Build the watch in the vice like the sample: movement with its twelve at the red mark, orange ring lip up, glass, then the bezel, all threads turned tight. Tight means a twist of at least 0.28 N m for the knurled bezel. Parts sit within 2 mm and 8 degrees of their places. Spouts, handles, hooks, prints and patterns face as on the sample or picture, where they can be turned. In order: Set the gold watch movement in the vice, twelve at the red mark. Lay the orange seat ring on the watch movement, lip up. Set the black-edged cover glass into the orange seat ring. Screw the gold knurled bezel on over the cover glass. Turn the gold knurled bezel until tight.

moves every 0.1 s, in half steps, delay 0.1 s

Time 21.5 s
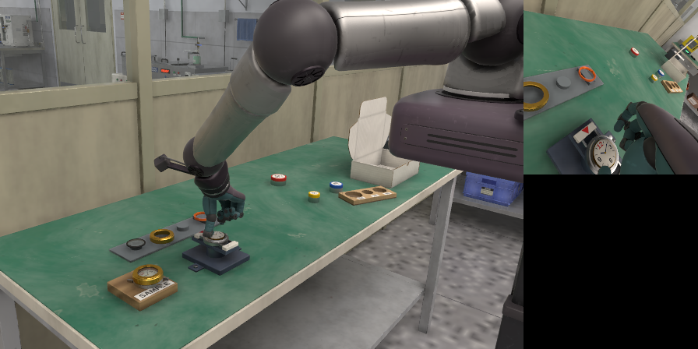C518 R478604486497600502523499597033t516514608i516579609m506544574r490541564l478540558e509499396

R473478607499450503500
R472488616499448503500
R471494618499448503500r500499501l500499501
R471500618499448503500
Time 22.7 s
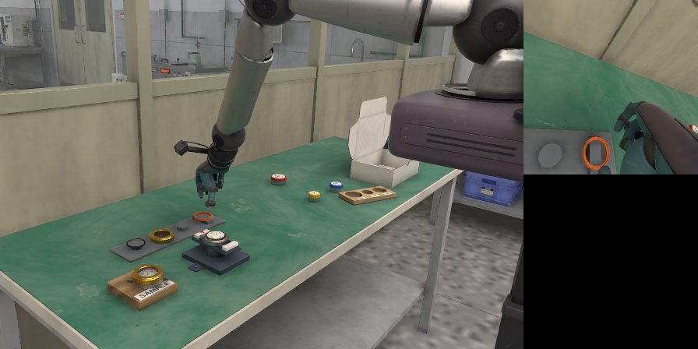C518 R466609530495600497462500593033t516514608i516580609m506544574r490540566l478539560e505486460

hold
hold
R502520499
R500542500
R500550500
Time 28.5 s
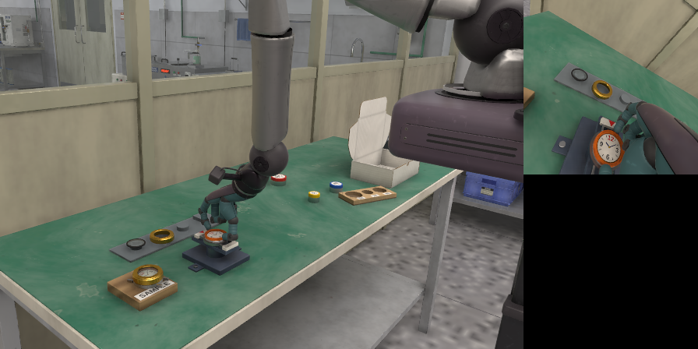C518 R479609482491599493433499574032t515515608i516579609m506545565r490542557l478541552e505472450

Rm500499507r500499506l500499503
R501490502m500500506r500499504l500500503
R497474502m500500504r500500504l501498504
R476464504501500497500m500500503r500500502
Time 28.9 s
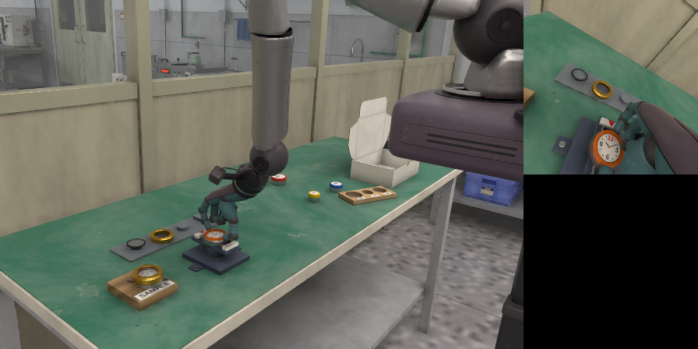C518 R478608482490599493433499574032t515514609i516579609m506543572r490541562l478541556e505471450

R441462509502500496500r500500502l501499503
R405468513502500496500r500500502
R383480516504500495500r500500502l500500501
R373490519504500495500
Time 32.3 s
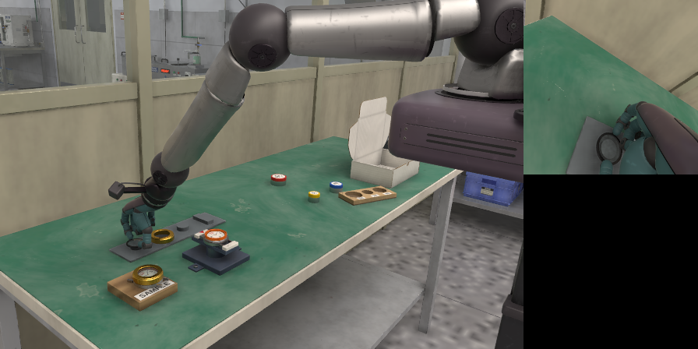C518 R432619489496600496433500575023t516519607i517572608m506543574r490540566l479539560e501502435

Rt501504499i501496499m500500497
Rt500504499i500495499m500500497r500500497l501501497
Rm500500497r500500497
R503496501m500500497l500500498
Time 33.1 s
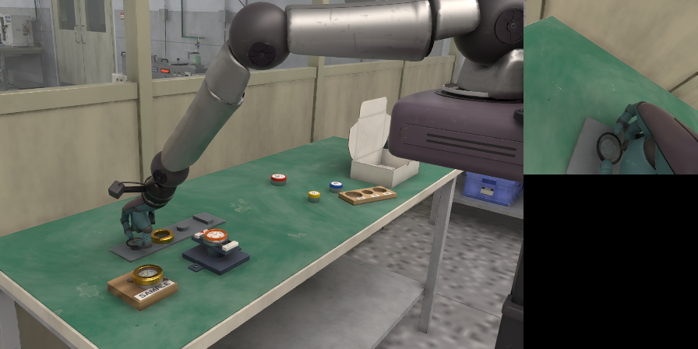C518 R432618489496600496433500574023t517520607i517573608m506544567r491540559l479540554e500499436

R534436496500484500500
R565430492500478500500m500501499r499501499l500501499
R590434487500474500500
R611444483500470500500
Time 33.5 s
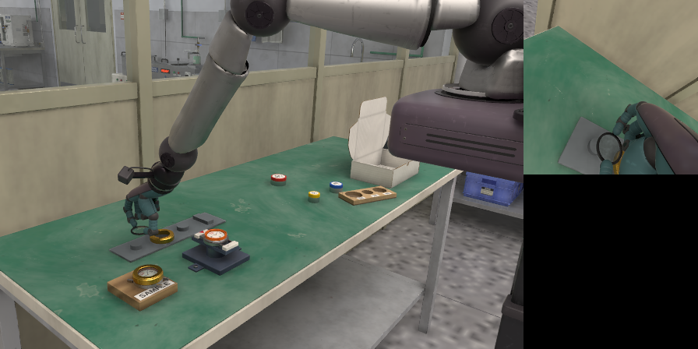C518 R437610489497600496427500569023t517520607i517573608m506544565r490541559l479541553e501486441

R621454479500470500500e542398595
R627464477498472501500e543420585
R630474478497474499500
R626486480497480499500
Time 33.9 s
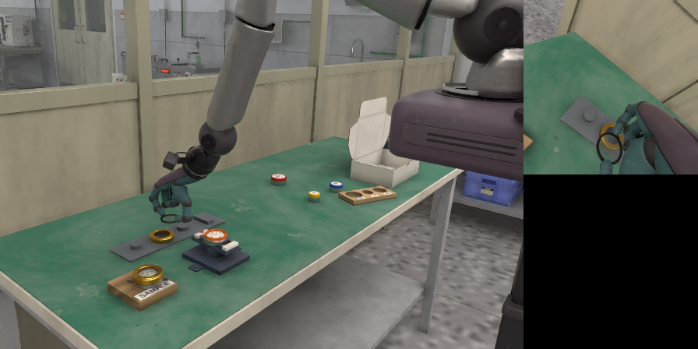C518 R455602486497600497417499556023t517520607i517573608m506544564r490542558l478541552e507468456

R617496481497486499500
R592510486
R564522491500496500500
R535520495500498500500
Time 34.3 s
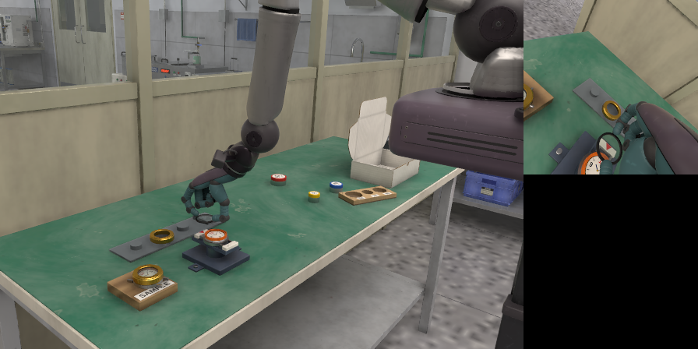C518 R475601483497600495412500548023t517520607i517573608m506544564r490542558l478541552e512463465

hold
hold
hold
R503500501
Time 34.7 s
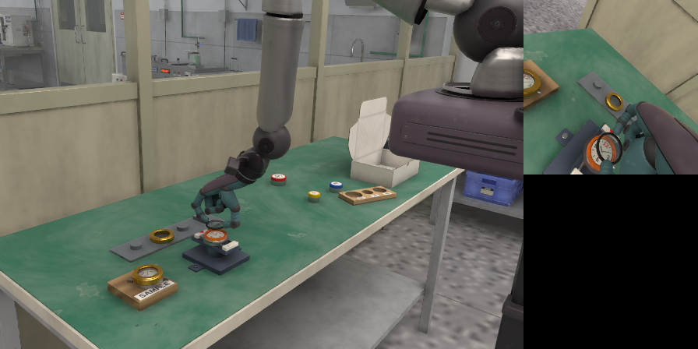C518 R478603482497600495412500547023t517520607i517573608m506544564r490542558l478541552e511464466

hold
R503506501
R503518501
R503524501
R502522499
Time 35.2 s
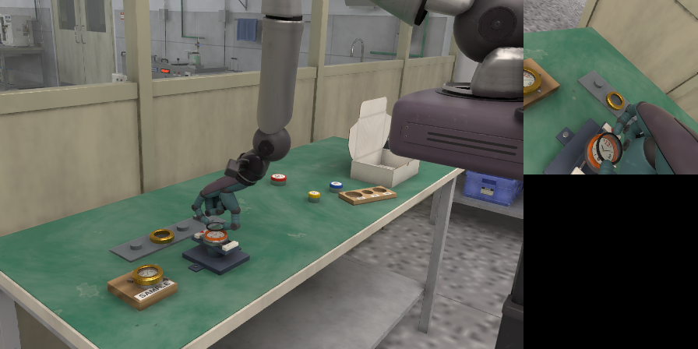C518 R478605482498600495412500547023t517520607i517573608m506544564r490542558l478541552e511467466

R502514499
R502510499
hold
R503502501
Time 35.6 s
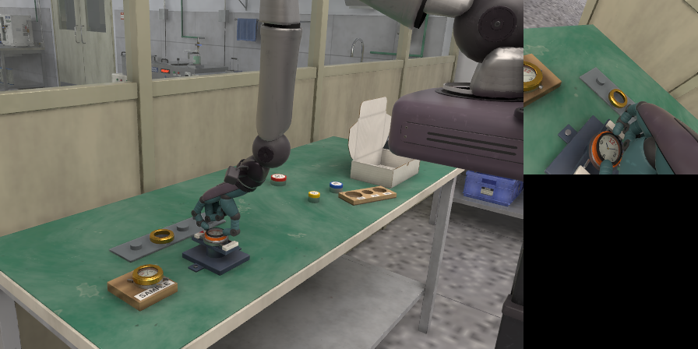C518 R478608482498600495412500547023t517520607i517573608m506544564r490542558l478541552e510469466

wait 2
Rt500502499i501497499
Rt500499500i500499500
Rt500498500i500502500
hold
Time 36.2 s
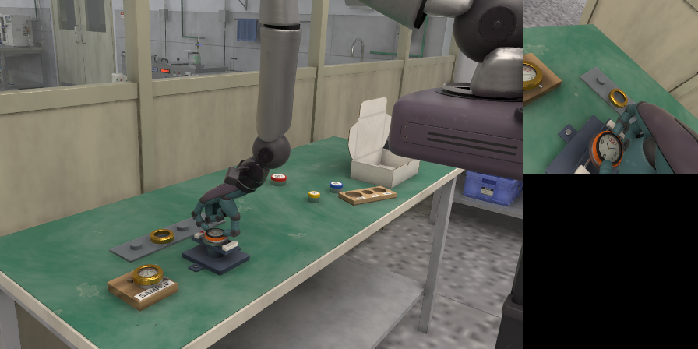C518 R478608482498600495412500547024t517519607i517572608m506544564r490542558l478541552e510469466

hold
hold
R501492502500496500500
R501478502502488499500
R487466509502476499500m500499503r500500502l500499502
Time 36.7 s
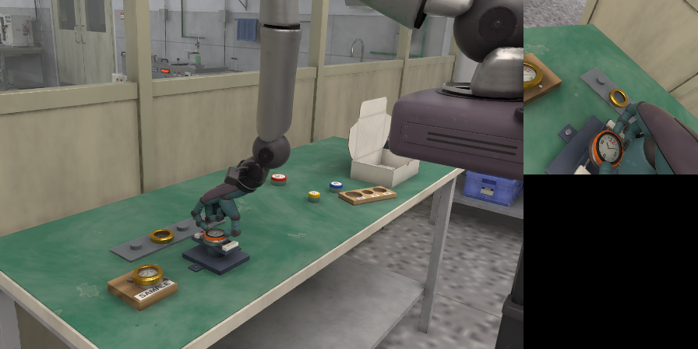C518 R478607482498600496411500546026t517518607i517574608m506544564r490542558l478541552e511468467

R463458520502464499500t500501500m500500506r500499505l500498504
R435462536502456499500m500500506r500499504l500499503
R414470548504450499500m500500506r500500503l500500503
R409480552504452499500r500500502l500500503
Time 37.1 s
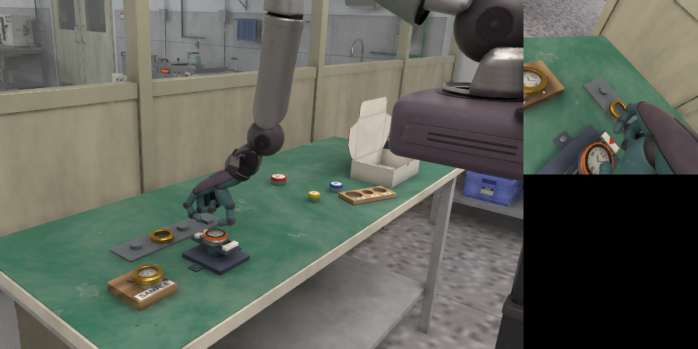C518 R473602485499600496405500531026t517519607i517574608m506544570r490541562l478540555e515464472

R417490549504458499500m500500503r500500502l500500502
R425496543503462501500r500500502l501500502
R430502540503468501500m500500501r500500502l501500501
R428504546504474502500
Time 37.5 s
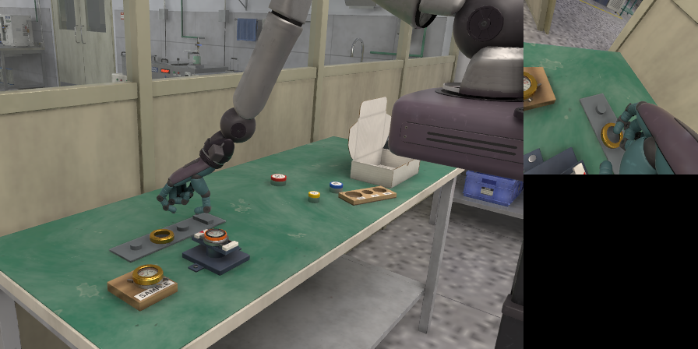C518 R457601492501600498400501504025t517519607i517574608m506544574r490541564l478540558e529473496

R427508552505480504500r500499501l500499501
R440518548502486503500
R459528532
R478526515
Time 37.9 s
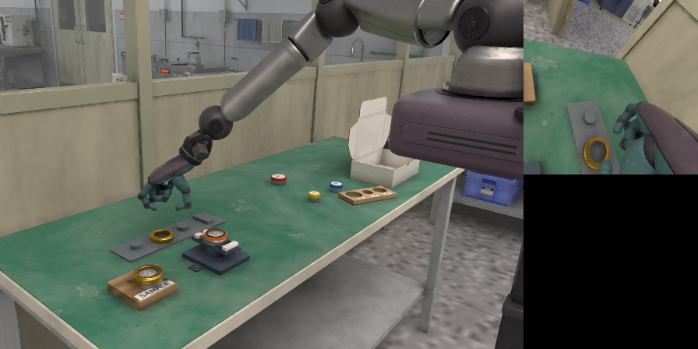C518 R446603500501600500400501492025t517519607i517574608m506544574r490540566l478539559e542498509

Rl501500500
R497504499
hold
hold
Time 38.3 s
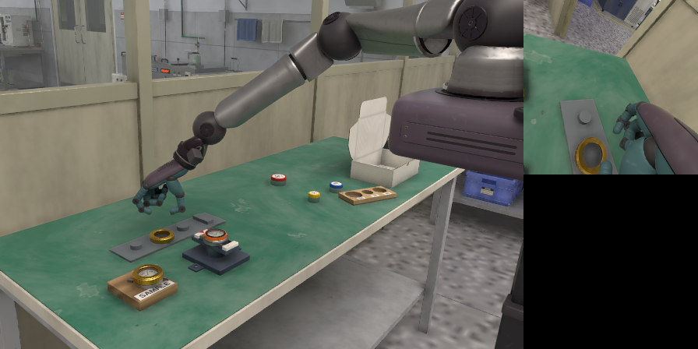C518 R444606502500600500400500491025t517519607i517574608m506544574r490540566l479539559e543502509

hold
hold
hold
R501498497
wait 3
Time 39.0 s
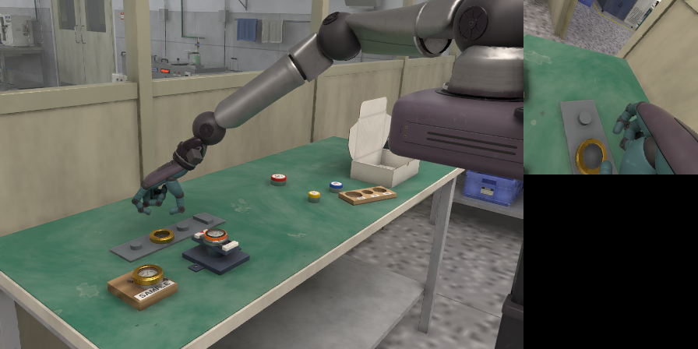C518 R444606501500600500400500491025t517519607i517574608m506544574r490540566l479539559e542502509

hold
Rt500498503i500503505m500500503
Rt502492512i501512514m499503520
Rt500481517i503523517m498524542
Rt498473513i506525511m499547545
Rt498478505i506517502m501558530
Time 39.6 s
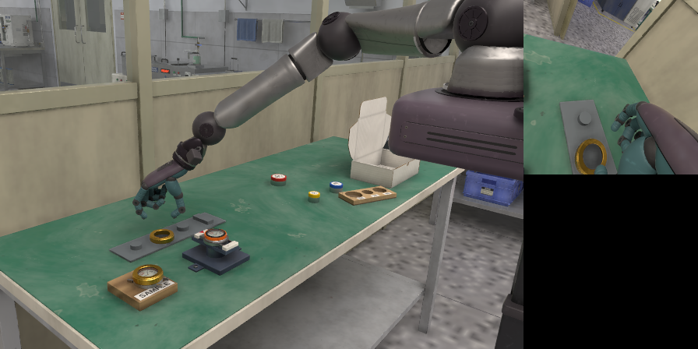C518 R444606501500600500400500491053t518506622i518594625m505554606r490540566l479539559e542502509

Rt498487499i505508499m502537510
Rm501521501
Ri501501500
Rt500499500
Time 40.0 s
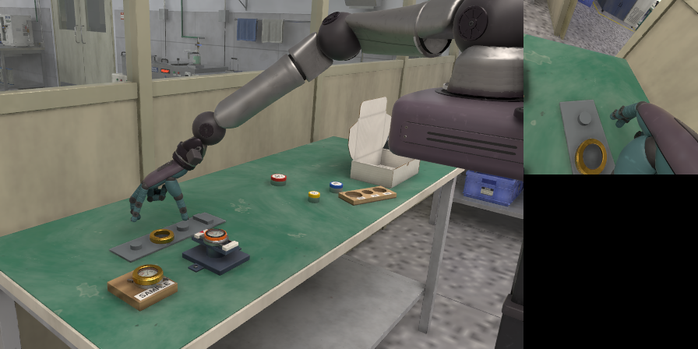C518 R444606501500600500400500491096t515489623i524606624m506604626r490540566l479539559e542502509

hold
hold
R503528498t500511501i500495501m500494499
R504554499t500512501i500488501m500488499
